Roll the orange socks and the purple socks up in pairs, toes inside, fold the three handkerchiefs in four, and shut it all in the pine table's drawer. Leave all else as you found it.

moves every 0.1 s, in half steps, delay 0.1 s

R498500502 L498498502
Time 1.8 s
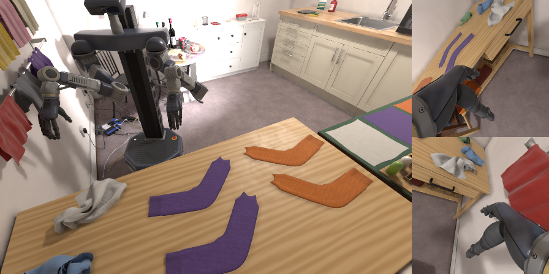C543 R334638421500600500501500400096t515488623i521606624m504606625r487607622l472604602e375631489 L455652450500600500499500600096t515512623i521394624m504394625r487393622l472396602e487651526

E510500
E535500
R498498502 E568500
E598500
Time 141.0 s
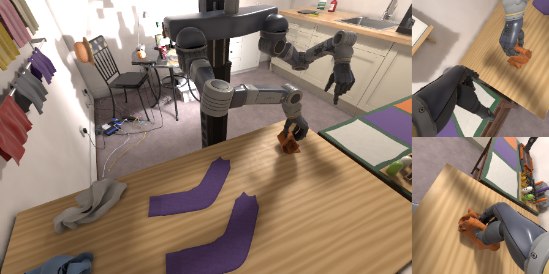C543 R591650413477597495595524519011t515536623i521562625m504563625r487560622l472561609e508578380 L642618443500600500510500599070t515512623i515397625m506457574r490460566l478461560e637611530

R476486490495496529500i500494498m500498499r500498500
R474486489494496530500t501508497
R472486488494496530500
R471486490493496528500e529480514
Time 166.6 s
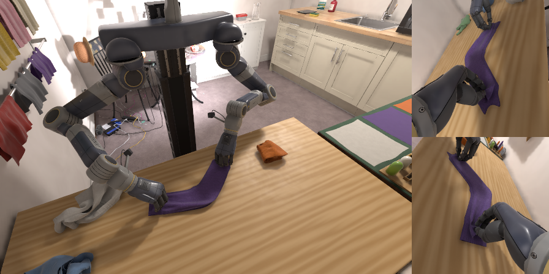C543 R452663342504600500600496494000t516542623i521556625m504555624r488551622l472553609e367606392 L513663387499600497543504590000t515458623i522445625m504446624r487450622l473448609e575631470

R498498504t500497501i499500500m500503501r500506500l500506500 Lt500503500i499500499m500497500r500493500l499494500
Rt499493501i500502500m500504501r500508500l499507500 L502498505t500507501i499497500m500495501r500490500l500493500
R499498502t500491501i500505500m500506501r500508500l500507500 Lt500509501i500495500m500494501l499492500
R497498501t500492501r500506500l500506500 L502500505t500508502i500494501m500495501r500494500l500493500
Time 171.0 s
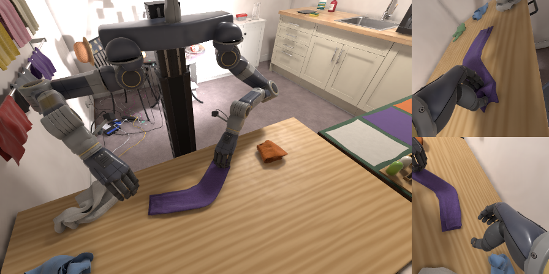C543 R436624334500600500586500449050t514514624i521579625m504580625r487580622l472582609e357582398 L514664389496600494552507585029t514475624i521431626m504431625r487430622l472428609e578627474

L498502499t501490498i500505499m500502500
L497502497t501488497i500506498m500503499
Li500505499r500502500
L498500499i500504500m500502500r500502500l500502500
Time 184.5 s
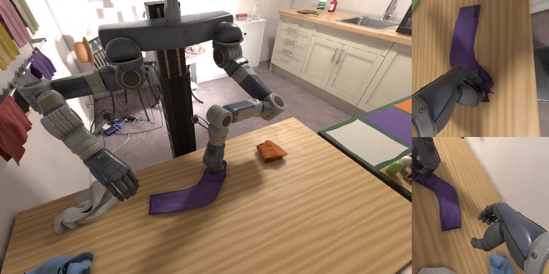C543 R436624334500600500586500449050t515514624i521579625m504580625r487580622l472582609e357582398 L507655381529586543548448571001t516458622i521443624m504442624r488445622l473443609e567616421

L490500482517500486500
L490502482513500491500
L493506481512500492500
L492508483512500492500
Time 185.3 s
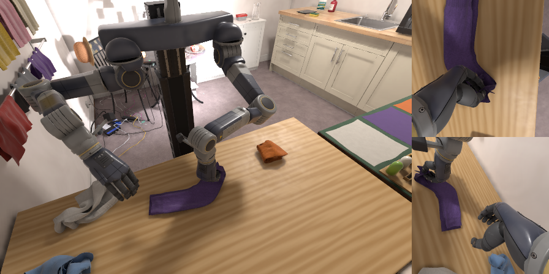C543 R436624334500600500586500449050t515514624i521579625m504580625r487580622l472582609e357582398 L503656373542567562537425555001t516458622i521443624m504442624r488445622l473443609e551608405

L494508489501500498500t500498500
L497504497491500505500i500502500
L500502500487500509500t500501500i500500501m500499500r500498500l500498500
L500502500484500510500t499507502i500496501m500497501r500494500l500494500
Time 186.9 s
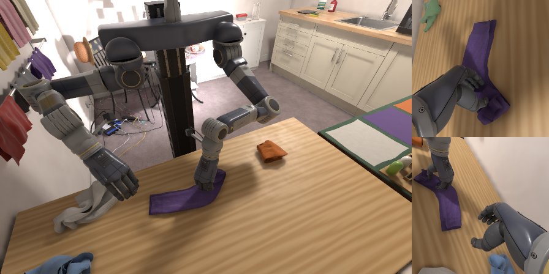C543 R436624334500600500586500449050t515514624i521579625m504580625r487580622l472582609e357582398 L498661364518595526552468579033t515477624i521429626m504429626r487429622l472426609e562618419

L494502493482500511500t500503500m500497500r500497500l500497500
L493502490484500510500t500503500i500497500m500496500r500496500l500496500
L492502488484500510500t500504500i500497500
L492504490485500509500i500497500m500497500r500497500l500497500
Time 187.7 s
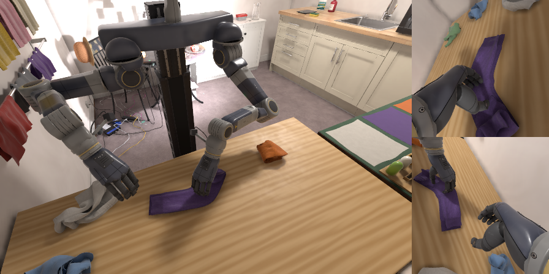C543 R436624334500600500586500449050t515514624i521579625m504580625r487580622l472582609e357582398 L494662358503600503555496583047t515484624i521422626m504422626r487422622l472420609e565625429

L499484502494500504500
L502476501494500504500
L502470501
L499464502497500503500i500499500r500499500l500499500
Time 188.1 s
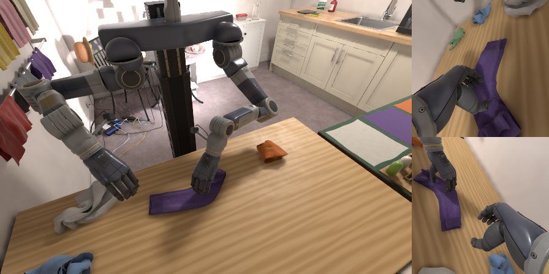C543 R436624334500600500586500449050t515514624i521579625m504580625r487580622l472582609e357582398 L493658358500600499555501583049t515485624i521421626m504421626r487421622l472419609e565626430

L499460502
L501460503
L501474503
hold
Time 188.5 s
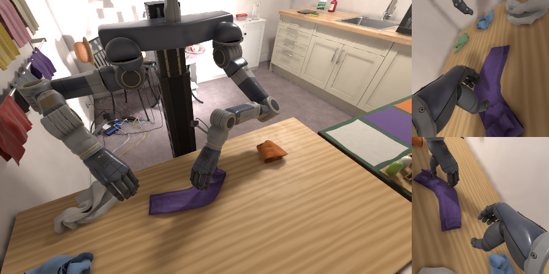C543 R436624334500600500586500449050t515514624i521579625m504580625r487580622l472582609e357582398 L493650357499600497555503583049t515485624i521421626m504421626r487420622l472418609e566624428

hold
hold
L521500531495500502500
L540500562490498507500e528532583
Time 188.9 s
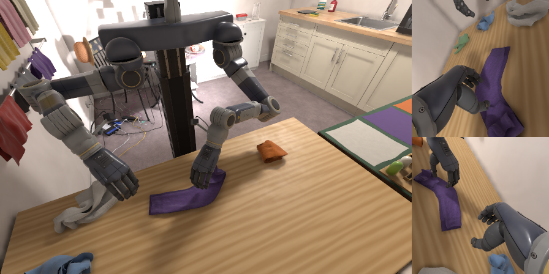C543 R436624334500600500586500449050t515514624i521579625m504580625r487580622l472582609e357582398 L494649358498600497556503583049t515485624i521421626m504421626r487420622l472418609e566623428

L544500573490498508500
L542500567490498507500
L538500561491498505500
L534500555491500505500
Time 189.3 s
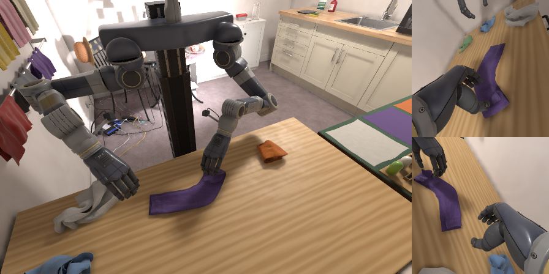C543 R437624334500600500586500449050t515514624i521579625m504580625r487580622l472582609e357582398 L503649372493599489554513583049t515485624i521421626m504421626r487420622l472418609e571631448

L532502550490500507500e500510597
L529502546490498507500e501502595
L526502540490498507500
L522502534490498507500
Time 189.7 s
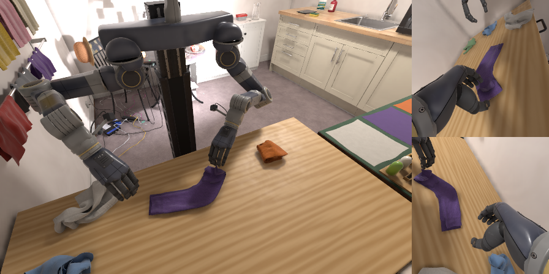C543 R436624334500600500586500449050t515514624i521579625m504580625r487580622l472582609e357582398 L509650382488597481552523582049t515485624i521421626m504421626r487420622l472418609e571634470

L518504528491498505500
L512504521491500505500
L509510515493500506500
L508516512494500504500
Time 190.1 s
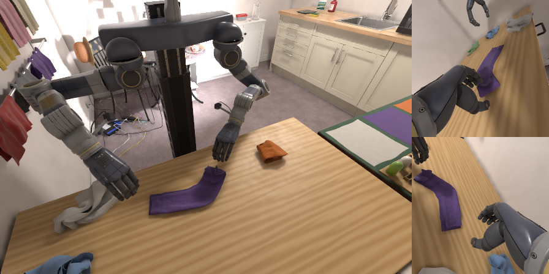C543 R436624334500600500586500449050t515514624i521579625m504580625r487580622l472582609e357582398 L512651387484595474550531581049t515485624i521421626m504421626r487420622l472418609e571631485

L505526509497500503500
L504536506497500503500
L504542506497500503500
L501542503497500501500t500502500i500499500m500498500r500499500l500499500
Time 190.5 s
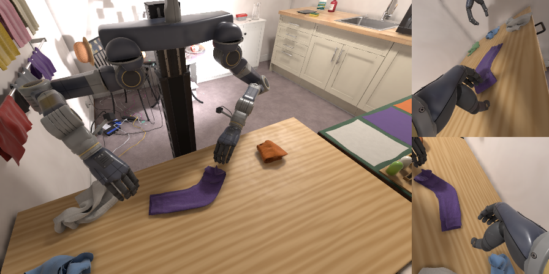C543 R436624334500600500586500449050t515514624i521579625m504580625r487580622l472582609e357582398 L513657388482594471549534580049t515485624i521421626m504421626r487420622l472418609e572628491

L493526490501500498500e483520490
L485508476506500496500t500503500i500497500m500497500r500497500l500497500e472540465
R499498502 L481500469506500496500r500498500
L480500471506500496500t500503500i500497500m500498500r500497500
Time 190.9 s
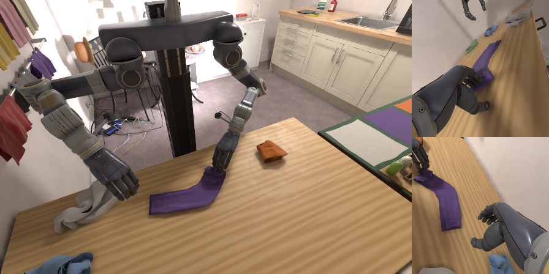C543 R436624334500600500586500449050t515514624i521579625m504580625r487580622l472582609e357582398 L511662385483595473550532581054t515487624i521419626m504419626r487418622l472416609e569632489

L483500475t500502500l501499500
L485500476503500497500m500498500
L486500478
L487500481501500498500
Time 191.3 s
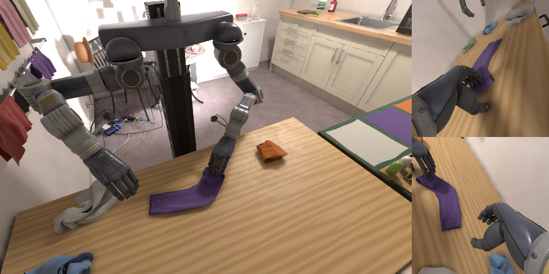C543 R436624334500600500586500449050t515514624i521579625m504580625r487580622l472582609e357582398 L508662379485596476551528582058t515490624i521417626m504417626r487416621l473414609e564638480

L491500485
L492500490500500500500t500499500i500501500m500501500r500501500
L494500493
L496500494i499500500r500503500l500503500
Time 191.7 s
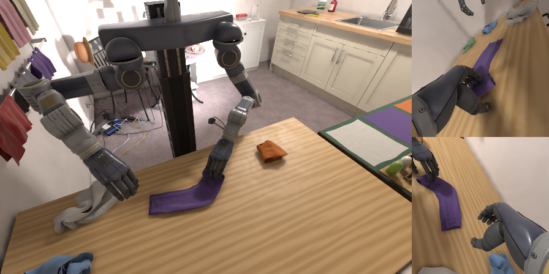C543 R436624334500600500586500449050t515514624i521579625m504580625r487580622l472582609e357582398 L505662376486596477551527582058t515490624i521417626m504417626r487416621l473414609e560641475

L499500497497500501500t500494500i499502500m500501500r500506500l500506500
L502498501495500502500t500490500i500504500m500502500
L503498503494498504500t501488499i500506499m500503499l500503500
L501498507493500506500t500493499m500504499r500503500l500503500
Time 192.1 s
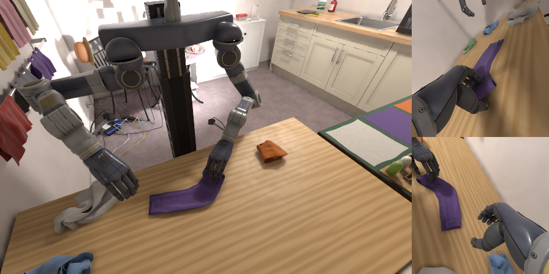C543 R436624334500600500586500449050t515514624i521579625m504580625r487580622l472582609e357582398 L505662375485596475550529581048t515483624i521420625m504418626r487422622l473420609e560641475

L503498508490500507500t500492499i500506499m500505499r500504500l500504500
L503500508489500506500t499502501i500503501m500504501r500503500l500503500
L503500508489500506500i500502501m500504501
L503498508488500508500t500500501m500500501r500503500l500503500
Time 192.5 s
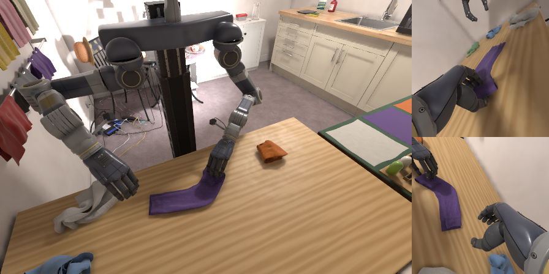C543 R436624334500600500586500449050t515514624i521579625m504580625r487580622l472582609e357582398 L505662376481593468549537579037t515477624i521426625m504424625r487425622l473424609e562639480

L506500507488500508500t501500500i500502500m500503500r500502500l500502500
L504500506490500507500t501497500i500503500m500502500r500505500l500505500
L503500503493500506500t501493499i500505499m500504499r500505500l500504500
L501502503493500506500t500497500i500505500m500506500r500503500e507492508
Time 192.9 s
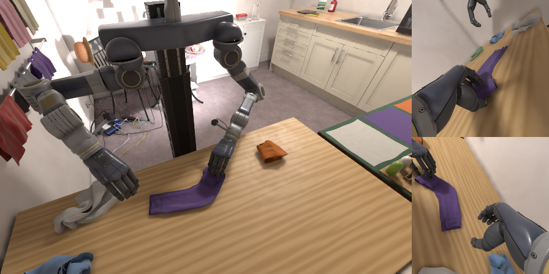C543 R436624334500600500586500449050t515514624i521579625m504580625r487580622l472582609e357582398 L506662376476589461546546576035t515477624i521428625m504426626r487429622l473427609e566635484

L499502502492500503500t500498500i500502500m500502500r500503500l500503500
L499500502492500503500t499500500i500501500m500502500r500502500l500503500
L501500503494500504500r500504500l500504500
L501502503496500505500t500495499i500503499m500502499
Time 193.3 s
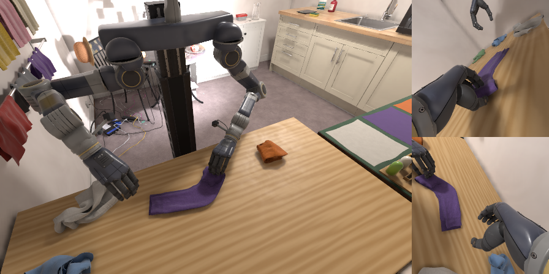C543 R436624334500600500586500449050t515514624i521579625m504580625r487580622l472582609e357582398 L506662376473586456545551573028t515474624i521431625m504430625r487433622l472431609e568634486

L500502500495500502500t501491498i500505499m500503499
L498504499495500502500t501491498i500505499m500503499r500501500l500501500
L498504499497500503500t500493499i500504500r500501500l500501500
L498502499t500496499i500503500m500502500r500502500l500502500
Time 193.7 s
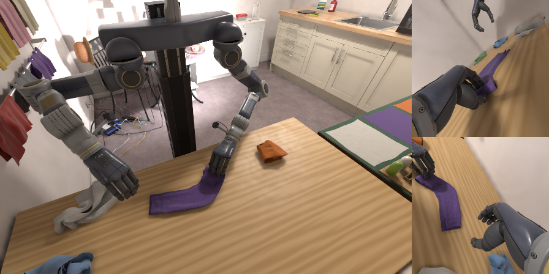C543 R436624334500600500586500449050t515514624i521579625m504580625r487580622l472582609e357582398 L506663376472584453544555571016t516465622i521436624m504433624r487436622l472434609e570632485

Lt500497499m500502500r500502500l500502500
Lt500497499i500503499m500503500r500503500l500503500
hold
Li500502500m500502500
Lt500498500r500501500l500501500
Lm500501500r500501500
Lt500498500i500502500m500502500r500502500l500502500
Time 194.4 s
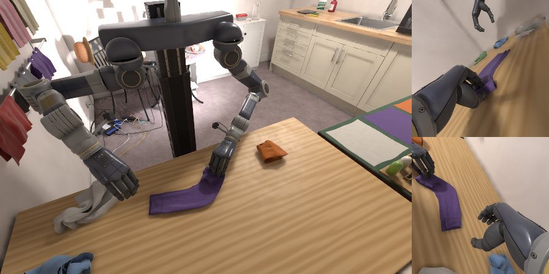C543 R436624334500600500586500449050t515514624i521579625m504580625r487580622l472582609e357582398 L505663375471583453543555571007t516461622i521440624m504437624r487440622l472438609e571632485

Lt500498500i500503500
Lt500497499i500503499m500502500r500502500l500502500
Li500503499m500502500r500502500l500502500
Lt500496499i500503499
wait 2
L511496509503500499500i500504499m500502500r500501500l500501500
L522492519506500496500
L526490521507500494500t500496499
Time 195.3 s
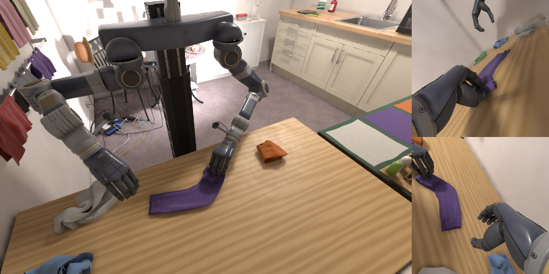C543 R436624334500600500586500449050t515514624i521579625m504580625r487580622l472582609e357582398 L506663376472584454544554572004t516460622i521441625m504440625r487443622l472441609e571631485

L525490518509500495500r500501500
L522490514509500495500i499504499m500502499l501501500
L517490512509500495500r500501500
L511488509510500493500t500495499
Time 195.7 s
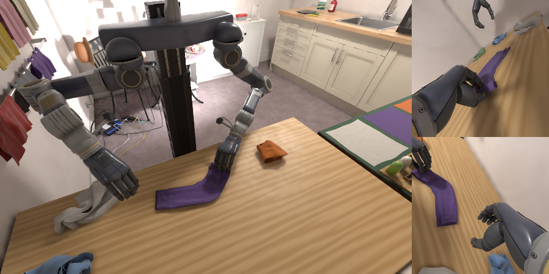C543 R436624334500600500586500449050t515514624i521579625m504580625r487580622l472582609e357582398 L512661380475588459546548575004t516460622i521441625m504441625r487444622l472442609e574627488

L506488505510502493500i500505499r500501500
L500488500516502490500
L497488497524502485500t501494498r500501500l500501500
L496486494525502483500m500503500r500502500
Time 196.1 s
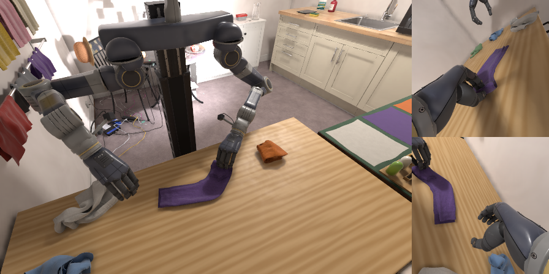C543 R436624334500600500586500449050t515514624i521579625m504580625r487580622l472582609e357582398 L513659381480592467549538578004t515460623i521441625m504441624r487445622l473443609e573629486

L494486493525502483500i500505499
L494486493527502484500i500506498l500501500
L494488493527502484500t500493498
L493490492525504483500l500501500
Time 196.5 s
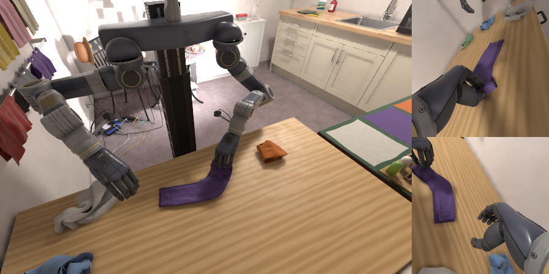C543 R436624334500600500586500449050t515514624i521579625m504580625r487580622l472582609e357582398 L513656380492599487554515583003t516460623i521442625m504442625r487446622l473444609e574632469

L491490491526504481500
L492492490526502481500m500502499r500501500
L490494489525502483500
L489494486525504483500
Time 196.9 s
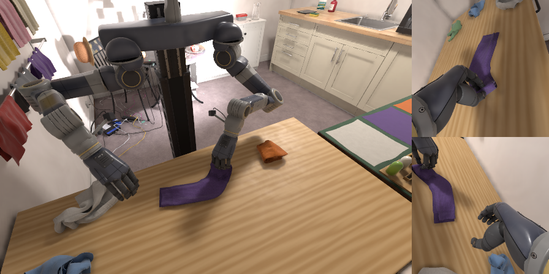C543 R436624334500600500586500449050t515514624i521579625m504580625r487580622l472582609e357582398 L512654378506600507556491582003t516460623i521443625m504442625r487446622l473445609e576625448

L489494486525504483500t501492497
L487496485524504482500m500502499
L488498483524504480500
L488498483526504481500
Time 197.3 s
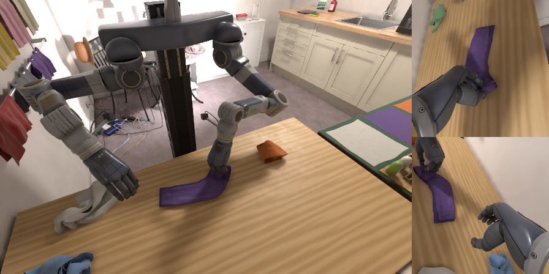C543 R436624334500600500586500449050t515514624i521579625m504580625r487580622l472582609e357582398 L509653375519595526555468577003t516460623i521443625m504442625r487447622l473445609e573617429

L487500485525504483500
L489502486524504482500
L490504484524502480500
L488506483524502480500
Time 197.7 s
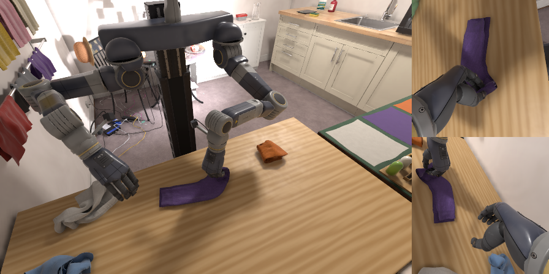C543 R436624334500600500586500449050t515514624i521579625m504580625r487580622l472582609e357582398 L507653372533584543551446567002t516460623i521443625m504443625r487447622l473445609e564609414

L487508485524504482500
L489512486524504482500
L489512486524502480500
L489512486523502479500
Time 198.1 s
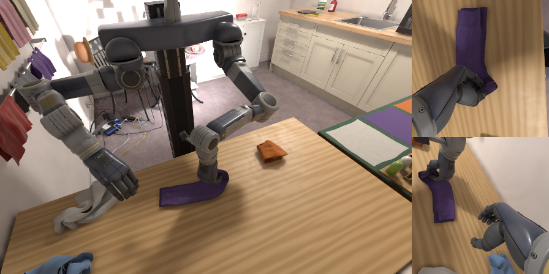C543 R436624334500600500586500449050t515514624i521579625m504580625r487580622l472582609e357582398 L505655369546569557543427554002t516460623i521443625m504443625r487447622l473445609e552604404

L491512487521504483500
L492512490514502489500
L494510493
L497506497
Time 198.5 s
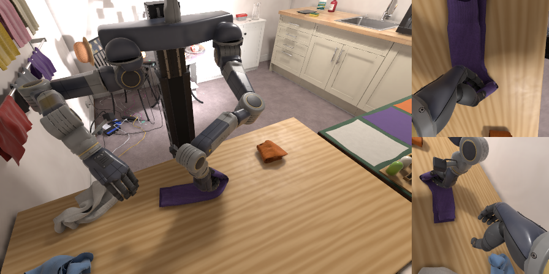C543 R436624334500600500586500449050t515514624i521579625m504580625r487580622l472582609e357582398 L502657366554553565534415541002t516460623i521443625m504443625r487447622l473445609e537601398

hold
hold
L501498503
hold
hold
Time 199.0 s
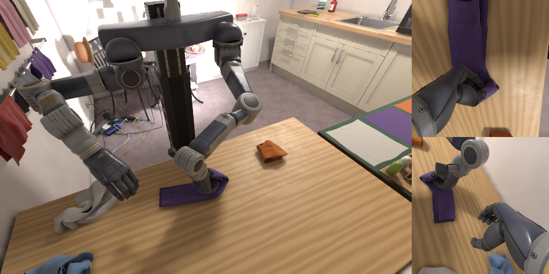C543 R436624334500600500586500449050t515514624i521579625m504580625r487580622l472582609e357582398 L502658365555553565533415541002t516460623i521443625m504443625r487447622l473445609e536601397

L498502499
L495504496
L494504495
L495504496
L499502497t500495499i500504499r500499500l500499500
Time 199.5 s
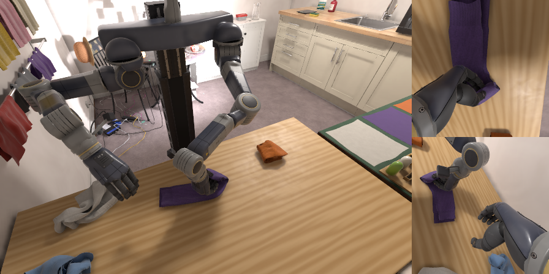C543 R436624334500600500586500449050t515514624i521579625m504580625r487580622l472582609e357582398 L501659364555553565533415541002t516460623i521443625m504443625r487447622l473445609e534601397

L500498500t500503500i500499500m500498500r500494500l500494500
Lt499507501i500496500m500496500r500492500l499492500
Lt499508501m500496501r500493500l500494500
L501498503i500497501l500496500
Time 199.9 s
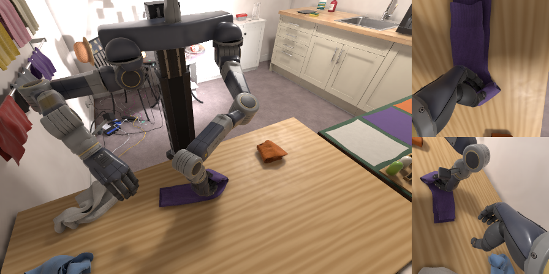C543 R436624334500600500586500449050t515514624i521579625m504580625r487580622l472582609e357582398 L501659363555553565533415541007t515463623i521441625m504441625r487442622l472440609e533601397

Lt500506500i500495500m500496500r500495500l500495500
L501496503i500496500
Li500497500m500497500r500496500
L501496503t500504500i500496500m500495500r500495500l500495500
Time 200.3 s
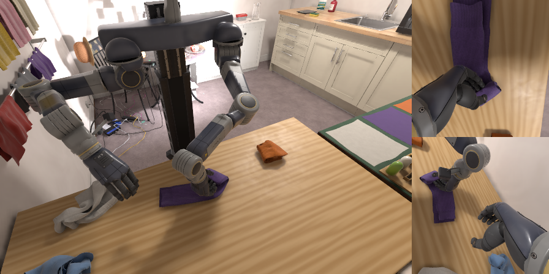C543 R436624334500600500586500449050t515514624i521579625m504580625r487580622l472582609e357582398 L501658363555553565533415541019t515471624i521436625m504436625r487436622l472434609e533601397

L499496502t500504500i500496500m500495500r500495500
L498494499497500503500t500504500i500496500l500496500
L496492498492500507500t500504500i500496500m500496500r500497500l500496500
L494492495490500508500r500498500
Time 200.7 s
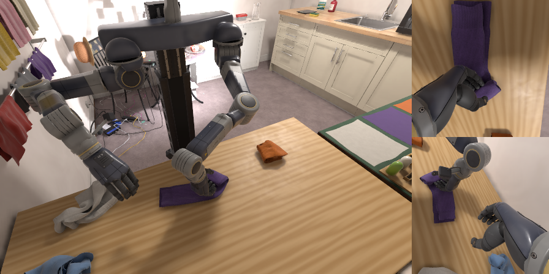C543 R436624334500600500586500449050t515514624i521579625m504580625r487580622l472582609e357582398 L500658363554554565534416542028t515475624i521432625m504431625r487430622l472429609e533600397

L491492491490500507500t500504500i500497500m500497500r500497500l501497500
L492490490492500507500
L492490490492500507500t500503500i500497500m500497500r500497500l500497500e505490498
L493490492490500507500e512488499
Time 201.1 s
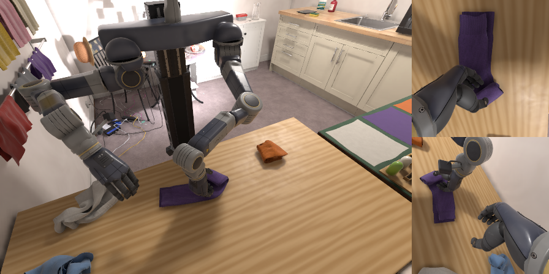C543 R436624334500600500586500449050t515514624i521579625m504580625r487580622l472582609e357582398 L498656360551561561539421547036t515479624i521428625m504428625r487427622l473425609e536600397

L495488496490500508500t501504500i500496500m500496500r500496500l500496500e518498504
L499486502485500513500e536508512
L504484506478500519500t500504500i500496500m500496500r500496500l500496500e553512518
L506480507476500520500t500504500i500497500m500497500r500497500l500497500
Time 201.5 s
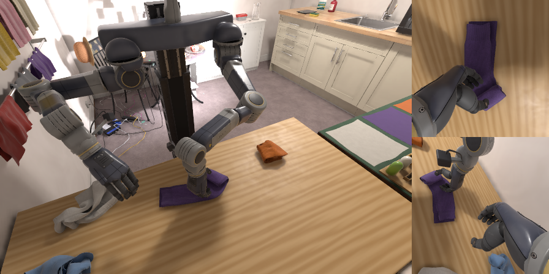C543 R436624334500600500586500449050t515514624i521579625m504580625r487580622l472582609e357582398 L497654359546570555545428554043t515482624i521424625m504424625r487424622l473421610e541600398

L506478507476500520500t500504500i500496500m500496500r500496500l500496500
L505478509476500520500t500504500i500496500m500496500r500496500l500496500
L508476510475500522500t500504500i500496500r500496500
L509474513475500522500t500504500i500496500m500496500r500496500l500496500
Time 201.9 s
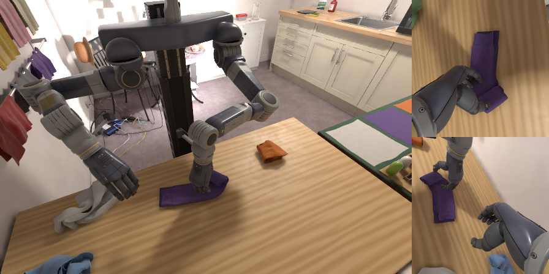C543 R436624334500600500586500449050t515514624i521579625m504580625r487580622l472582609e357582398 L497651359534585540554447565052t515487624i521420625m504419625r487419622l472417610e554603404

L511474514476498520500
L514486517476498518500
L518498519476498518500
L518502519476498520500e541538565
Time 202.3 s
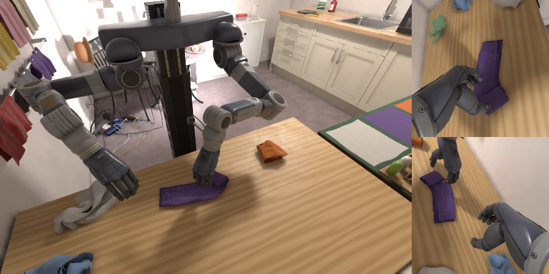C543 R436624334500600500586500449050t515514624i521579625m504580625r487580622l472582609e357582398 L499646361520595523560470574059t515490624i521416625m504416625r487415622l472413610e565609414

L518502519476500520500
L518502519476500520500
L518504519477498521500t500501500i500499500m500499500r500499500
L517504521478498519500
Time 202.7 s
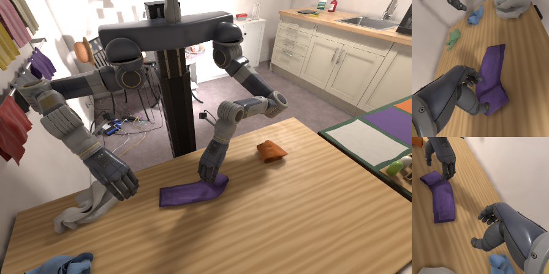C543 R436624334500600500586500449050t515514624i521579625m504580625r487580622l472582609e357582398 L502647364505600505563493578059t515490624i521416625m504416625r487415622l472413610e573619430

L517504521476498518500
L518504519476498520500
L517504516476498518500
L510502511486500511500
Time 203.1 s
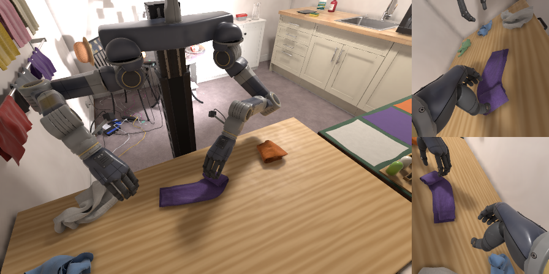C543 R436624334500600500586500449050t515514624i521579625m504580625r487580622l472582609e357582398 L505648367490599487561516578061t515491624i521415625m504415625r487415622l472413610e573630450

L504500506497500503500
hold
hold
L506512507497496503500
